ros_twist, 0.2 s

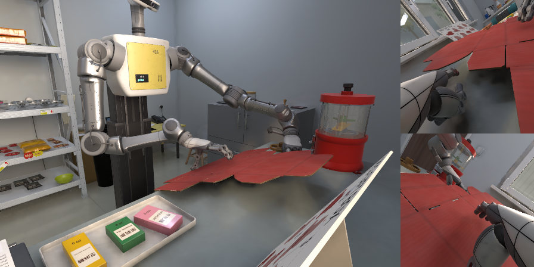R 550 6 800, 38 14 -91, 86 31 40, 104, tips 6 -39 114, 25 142 112, 7 143 112, -12 143 108. L 777 221 789, 15 -23 -96, -54 80 -27, 0, tips 29 -91 94, 29 -155 104, 5 -44 70, -11 -41 63. Base. Camera 1114 -641 1165, -68 69 -25, 71 70 0

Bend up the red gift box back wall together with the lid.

right_twist: {linear: {x: 0.005, y: -0.002, z: -0.011}, angular: {x: -0.13, y: 0.27, z: -0.01}}
right_gripper: {position: 0.104}
right_thumb: {thumb_x: 0.000, thumb_y: 0.000, thumb_z: 0.000}
right_index: {index_x: 0.000, index_y: 0.000, index_z: 0.000}
right_middle: {middle_x: 0.000, middle_y: 0.000, middle_z: 0.000}
right_ring: {ring_x: 0.000, ring_y: 0.000, ring_z: 0.000}
left_twist: {linear: {x: 0.029, y: -0.057, z: 0.000}, angular: {x: 0.00, y: 0.00, z: 0.00}}
left_gripper: {position: 0.000}
left_thumb: {thumb_x: 0.000, thumb_y: 0.000, thumb_z: 0.000}
left_index: {index_x: 0.000, index_y: 0.000, index_z: 0.000}
left_middle: {middle_x: 0.000, middle_y: 0.000, middle_z: 0.000}
left_ring: {ring_x: 0.000, ring_y: 0.000, ring_z: 0.000}
cmd_vel: {linear: {x: 0.000, y: 0.000}, angular: {z: 0.00}}
